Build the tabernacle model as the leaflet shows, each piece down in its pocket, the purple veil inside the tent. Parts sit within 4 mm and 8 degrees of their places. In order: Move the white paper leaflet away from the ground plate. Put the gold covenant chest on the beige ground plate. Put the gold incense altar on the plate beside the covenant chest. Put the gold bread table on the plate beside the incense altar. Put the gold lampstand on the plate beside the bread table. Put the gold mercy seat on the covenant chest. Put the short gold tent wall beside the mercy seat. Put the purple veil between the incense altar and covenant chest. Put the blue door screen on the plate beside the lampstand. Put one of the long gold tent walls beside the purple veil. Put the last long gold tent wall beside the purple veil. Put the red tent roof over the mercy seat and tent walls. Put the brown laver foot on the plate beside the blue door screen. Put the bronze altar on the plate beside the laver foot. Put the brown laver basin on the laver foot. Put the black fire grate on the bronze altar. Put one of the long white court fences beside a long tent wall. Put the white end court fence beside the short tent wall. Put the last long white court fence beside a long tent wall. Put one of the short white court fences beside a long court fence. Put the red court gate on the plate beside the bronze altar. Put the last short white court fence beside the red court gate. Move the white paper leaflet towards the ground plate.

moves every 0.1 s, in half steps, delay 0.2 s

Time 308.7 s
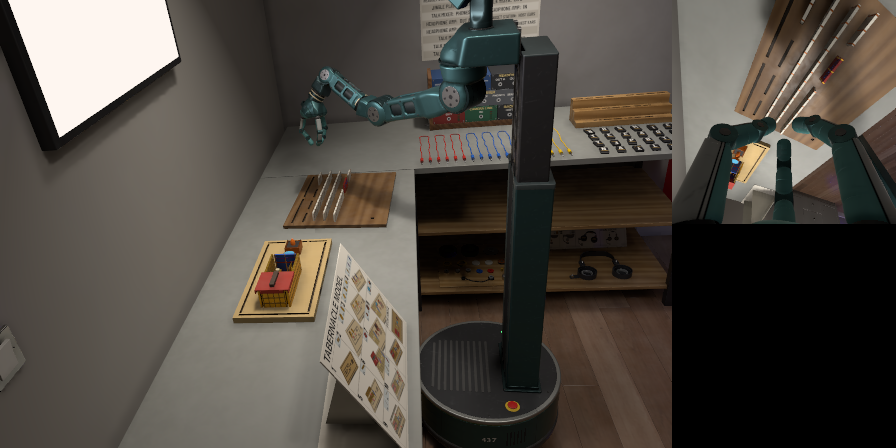C528 R457684750497598482599500484023t500480652i517510652m483510652e518648711

hold
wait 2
R500506500e499508499
R500516500e499518499
R500528500e499528499
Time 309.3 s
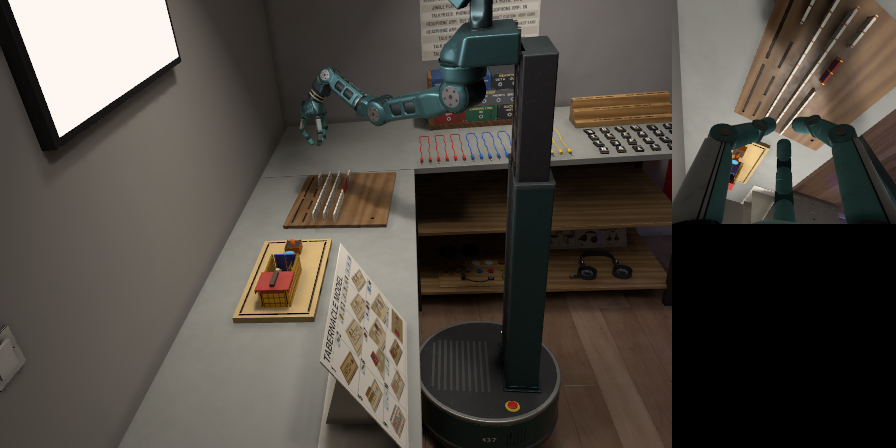C528 R457684750497598483599500484023t500480652i517510652m483510652e518648711

R500538500e499538499
R500548500e500546497
R500556500e500550497
R500550500e500548497
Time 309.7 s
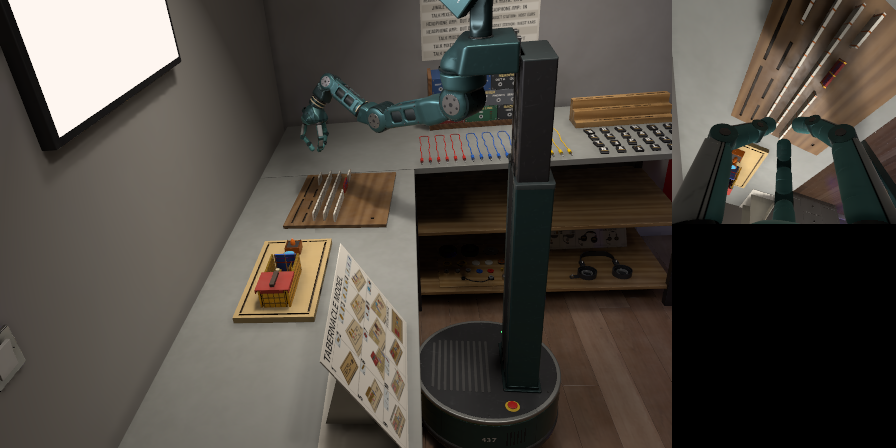C528 R457691750497598483599500484023t500480652i517510652m483510652e518654711

R500546500e499546499
R500542500e499544499
R500542500e499544499
R500542500e499544499
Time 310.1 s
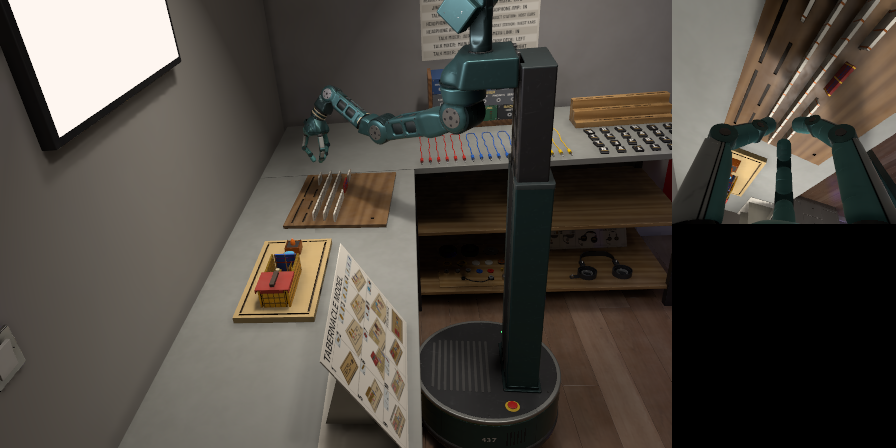C528 R457702750497598483599500484023t500480652i517510652m483510652e519665711

R500544500e499546499
R500546500e499546499
R500544500e499546499
R500546500e499546499
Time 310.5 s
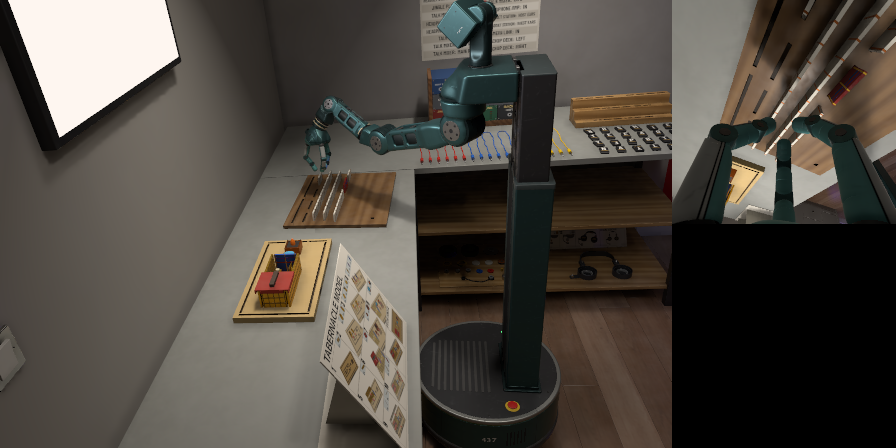C528 R457712750497598483599500484023t500480652i517510652m483510652e519674711

R500544500e499546499
R500544500e499546499
R500542500e499544499
R500536500e497540500
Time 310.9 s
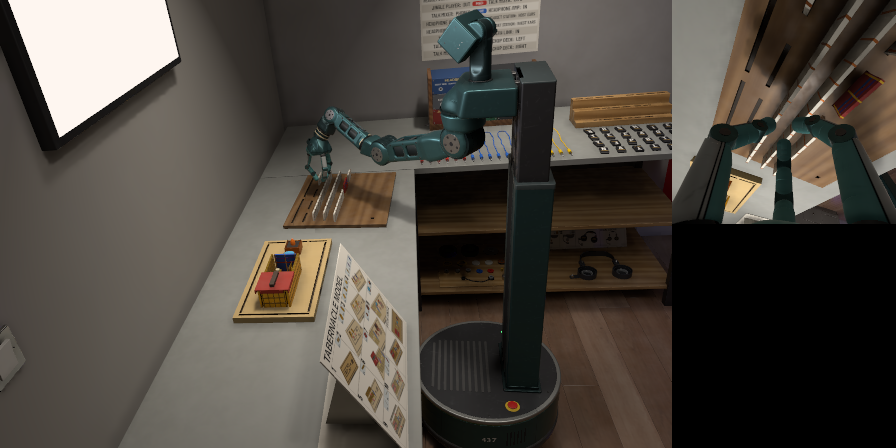C528 R457722750497598483599500484023t500480652i517510652m483510652e519684711

R500524500e497532500
R500512500
hold
hold
